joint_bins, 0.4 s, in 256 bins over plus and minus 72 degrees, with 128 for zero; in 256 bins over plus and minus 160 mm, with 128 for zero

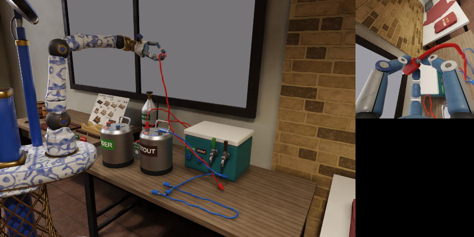R joints -27 1 -9 88 108 -59 64, 593 -45 729, 74 -62 -26, -36 -4 -93, 22, tips 0 -16 149, 16 13 147, -16 13 148. Torso joints 575. Base. Camera 89 -1319 752, 41 87 -26, 91 -43 1

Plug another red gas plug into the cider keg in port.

128 128 128 127 128 128 127 37 128 128 128 128 128 128 128 128 128 128 128 128 128
